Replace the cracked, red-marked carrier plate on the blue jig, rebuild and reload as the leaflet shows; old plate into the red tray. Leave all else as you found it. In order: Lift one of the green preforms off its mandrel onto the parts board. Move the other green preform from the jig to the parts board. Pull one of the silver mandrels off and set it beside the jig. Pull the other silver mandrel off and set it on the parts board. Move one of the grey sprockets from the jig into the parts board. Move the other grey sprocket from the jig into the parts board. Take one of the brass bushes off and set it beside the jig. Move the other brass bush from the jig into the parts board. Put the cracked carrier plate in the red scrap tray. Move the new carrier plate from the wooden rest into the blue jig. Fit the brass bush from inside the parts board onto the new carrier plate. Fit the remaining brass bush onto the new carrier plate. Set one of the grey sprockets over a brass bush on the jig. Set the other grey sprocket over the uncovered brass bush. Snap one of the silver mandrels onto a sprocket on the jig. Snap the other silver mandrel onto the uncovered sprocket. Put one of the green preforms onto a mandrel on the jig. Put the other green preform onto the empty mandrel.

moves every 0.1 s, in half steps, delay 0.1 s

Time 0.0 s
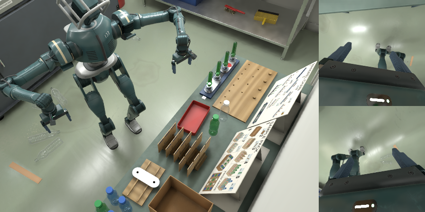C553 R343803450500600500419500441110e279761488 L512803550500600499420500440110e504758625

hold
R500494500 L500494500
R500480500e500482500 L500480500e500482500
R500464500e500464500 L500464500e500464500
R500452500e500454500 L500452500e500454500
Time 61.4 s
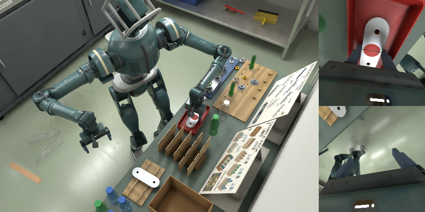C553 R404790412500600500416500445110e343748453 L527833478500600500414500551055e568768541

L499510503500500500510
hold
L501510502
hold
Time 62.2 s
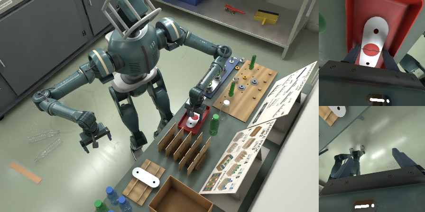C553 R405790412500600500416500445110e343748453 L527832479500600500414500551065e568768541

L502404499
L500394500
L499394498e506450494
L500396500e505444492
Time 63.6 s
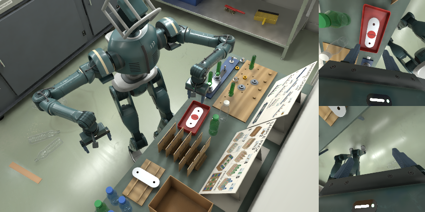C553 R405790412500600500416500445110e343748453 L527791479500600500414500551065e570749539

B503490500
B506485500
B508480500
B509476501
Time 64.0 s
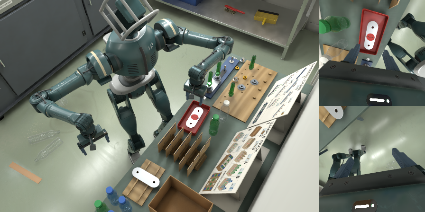C553 R402790408500600500416500445110e340748450 L524791475500600500414500551065e568749536

B510472501
B511469501
B513466500
B514464501
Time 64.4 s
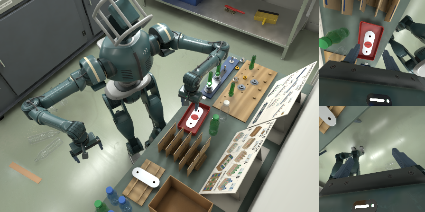C553 R393790396500600500416500445110e331748437 L515791463500600500414500551065e558749524

B514462501
B514461501
B514461500
B514462500
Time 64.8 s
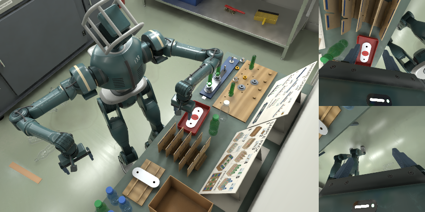C553 R383790382500600500416500445110e321748422 L505791449500600500414500551065e548749510

B513464501
B513466501
B512468501
B510472500
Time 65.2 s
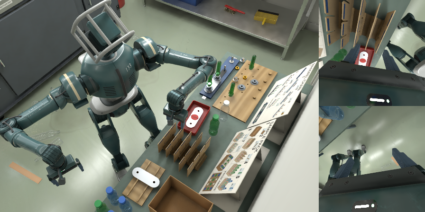C553 R375790369500600500417500445110e312748410 L496791437500600500414500550065e539749498

B509476500
B507480500
B506485501
B504490501
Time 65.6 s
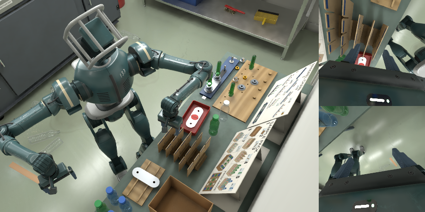C553 R369790361500600500417500445110e307748402 L491791429500600500414500550065e534749490

B502495500
hold
hold
L500500500
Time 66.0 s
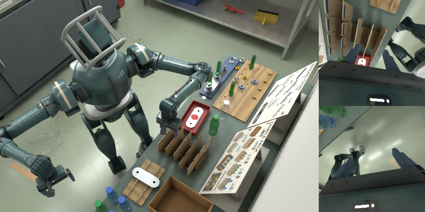C553 R369790361500600500417500445110e306748401 L490791428500600500414500550065e533749489

hold
hold
hold
L489508486500516500500
L476516468500536500509
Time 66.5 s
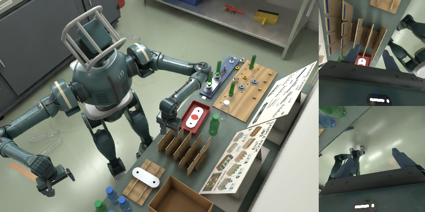C553 R369790361500600500417500445110e306748401 L490792428500600500416500554065e533749488

L465524451500552500500
L461526444500560500500
L457528442500562500500
L457528442498564501500
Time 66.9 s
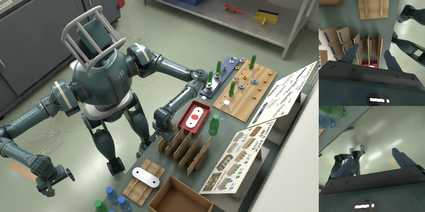C553 R369790361500600500417500445110e306748401 L482797417500600501444500583074e527752476

L457530442498564501500
L457530442498564501500
L456532443500564500500e455506446
L457534442500564500500e455502450
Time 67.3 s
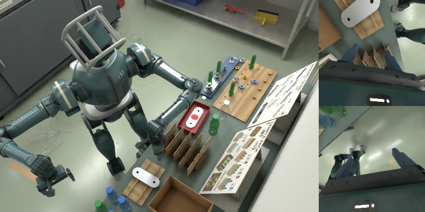C553 R369790361500600500417500445110e306748401 L472803405500600501487499599074e518754464

L457534442498564501500
L457536442498564501500
L458542443497564499500
L460546447497560499500
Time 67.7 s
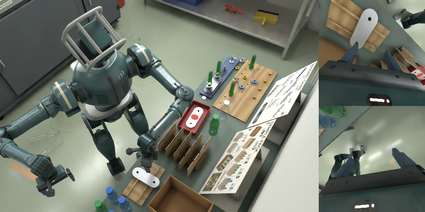C553 R369790361500600500417500445110e306749401 L463811393500600501532499595074e507757454

L470544459498544501500
L482538474498528501500
L493522488
L498508497500504500500
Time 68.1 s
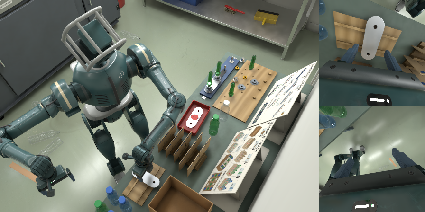C553 R369790361500600500417500445110e306749401 L459819386500600500553500585074e499760450

hold
hold
L497516502
L493532504
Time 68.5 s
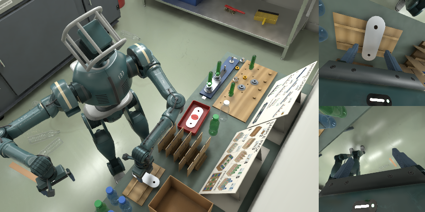C553 R369790361500600500417500445110e306749401 L459820386500600500553500585074e499761450

L493546504
L498548501
L500540500
L500530500
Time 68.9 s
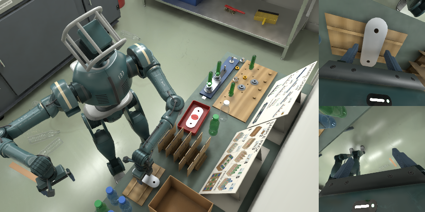C553 R369790361500600500417500445110e306749401 L458829387500600500553500585074e498766450

hold
L500506500
hold
L500500500500500500473
hold
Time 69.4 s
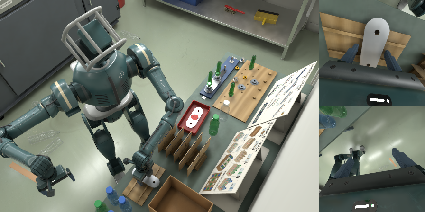C553 R369790361500600500417500445110e306749401 L458831387500600500553500585074e497767450

hold
hold
hold
hold
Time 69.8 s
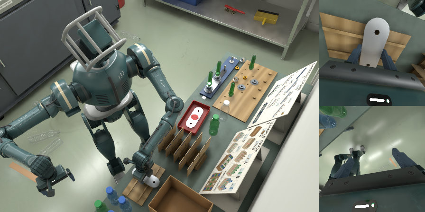C553 R369790361500600500417500445110e306749401 L458831387500600500553500585055e497767450

L500490500
L500470500e507476500
L500442500
L500418500
L499406498
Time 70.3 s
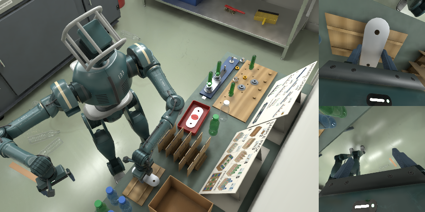C553 R369790361500600500417500445110e306748401 L458823387500600500553500585055e499761450

L499398498
L500400500
L500404500
L500418500
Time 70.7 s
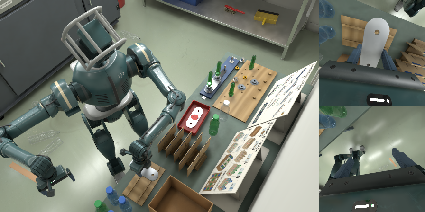C553 R369790361500600500417500445110e306748401 L458805387500600500553500585055e500753449

L499436498e498464497
L499460498e497474499
Le500488500
Re500504500 L500498500
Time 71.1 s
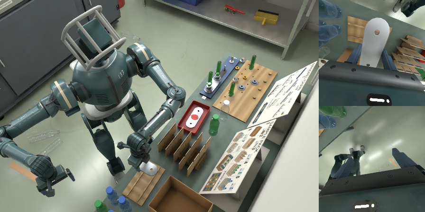C553 R369790361500600500417500445110e306747401 L458791387500600500553500585055e500746449

hold
hold
hold
hold
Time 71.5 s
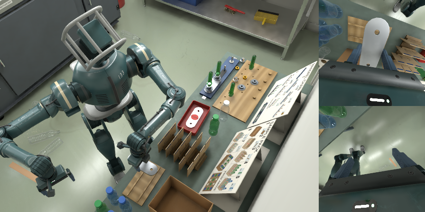C553 R369790360500600500417500445110e306748401 L458791387500600500553500585055e499746449

hold
B499503500
B497507500
B495512500
B494517500
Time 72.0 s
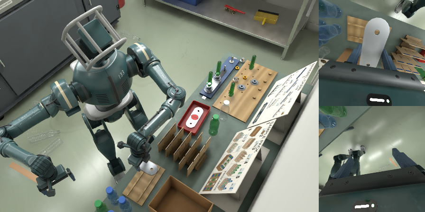C553 R370790362500600500417500445110e308748403 L459791388500600500553500585055e501746451

B492522500
B491526500
B489530500
B488533500
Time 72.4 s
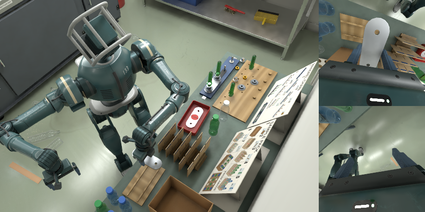C553 R376790370500600500417500445110e314748412 L465791396500600500553500585055e507746460

B487536500
B487537500
B486538500
B486538500
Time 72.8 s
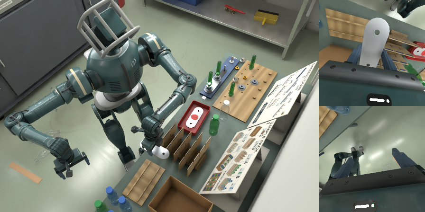C553 R384790381500600500417500445110e321748422 L473791408500600500553500585055e515746470

B486539500
B487538500
B487536500
B488533500
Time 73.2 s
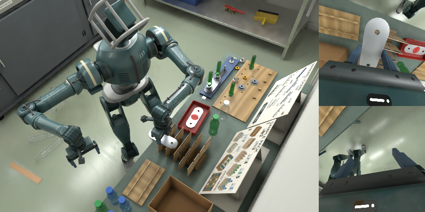C553 R395790397500600500417500445110e334748439 L484791423500600500553500585055e527746487

B489530500
B490527500
B491523500
B493518500
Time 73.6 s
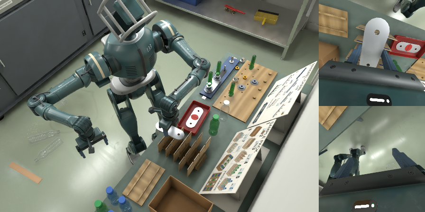C553 R403790408500600500417500445110e341748449 L492791434500600500553500585055e534746497

B495513500
B497509500
hold
hold
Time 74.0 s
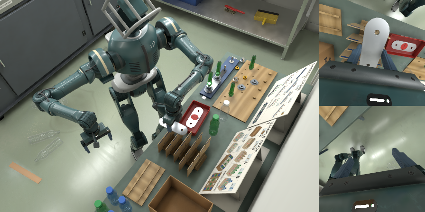C553 R406790412500600500417500445110e344748453 L495791438500600500553500585055e537746500

hold
hold
hold
hold
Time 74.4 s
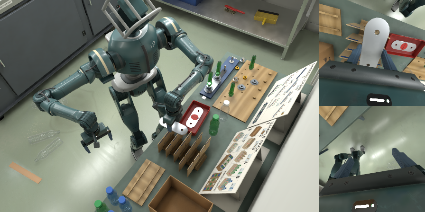C553 R406790412500600500417500445110e343748452 L495791438500600500553500585055e537746500

hold
L506482510500498500500
L516464523500492500500
L532458548500484500500
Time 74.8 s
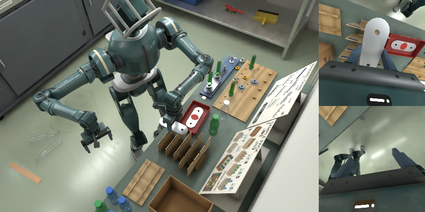C553 R406790412500600500417500445110e343748452 L496789439500600500552500585055e539745502

L548464571500478500500
L559472586500474500500e579478567
L562480593500472500500e578472577
L562488593502472499500e572480583
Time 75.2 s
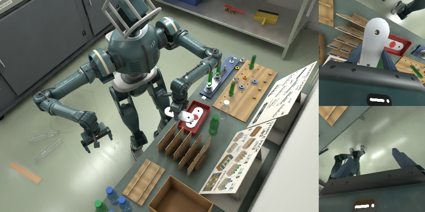C553 R406790412500600500417500445110e344748452 L506782454500600499538501593055e554741515

L562492593503472501500e564494585
L562494593503470501500
L563494595500470500500
L563496595500472500500
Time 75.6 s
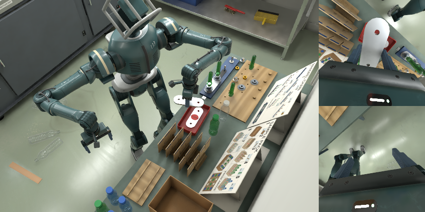C553 R406790412500600500417500445110e344749452 L519781473500600500518500598055e567741533

L563496595503472501500
L562496593503472501500
L562496593502470499500e523502615
L562496593502470499500e515500620
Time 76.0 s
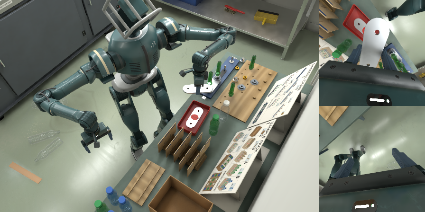C553 R406790412500600500417500445110e344748452 L532780493500600500498500600055e574743556

L562494593500472500500e505500626
L562494593500472500500
L562494593502472499500
L562496593503472501500
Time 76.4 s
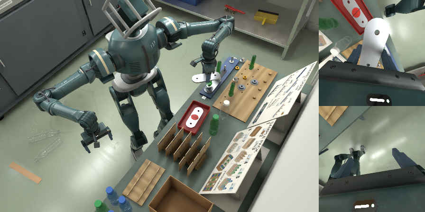C553 R406790412500600500417500445110e343748452 L545779512500600499477501597055e573744582

L561496592503472501500
L561494592500472500500
L561494592500472500500
L562496593502470499500
